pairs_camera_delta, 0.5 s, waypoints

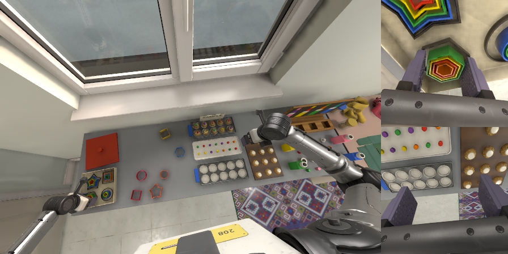R 301 61 624, 0 36 93, 98 -19 7, 94. L -558 395 722, 0 36 93, 94 31 -12, 53. Head -12 69. Camera 839, 0 -36 -93

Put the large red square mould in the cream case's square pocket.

R: position x=+0 y=+0 z=+0 rotation rx=+0.0 ry=+0.0 rz=+0.1 | L: position x=+11 y=-11 z=-26 rotation rx=+0.0 ry=-0.2 rz=-0.5 grip=+5 | head pan=-0.1 tilt=+0.0
